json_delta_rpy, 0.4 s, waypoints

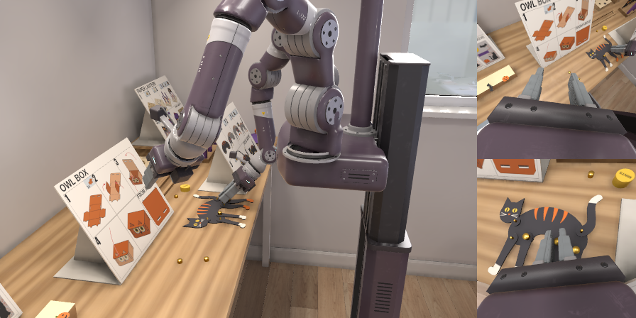R 361 -234 837, 68 25 -69, 35 -94 1, 14. L 370 327 1134, 54 -51 -67, -69 -72 0, 50. Base. Camera 52 1136 1478, 17 -93 -33, -98 -18 0

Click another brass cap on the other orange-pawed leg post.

{"right": {"position": {"x": 0.5, "y": 0.0, "z": -6.1}, "grip": 0.00}, "left": {"position": {"x": 0.0, "y": 0.1, "z": 0.0}, "rotation": {"roll": 0.0, "pitch": 0.1, "yaw": 0.0}}, "base": {"forward": -0.2, "left": 0.2, "turn_left": 0.0}}
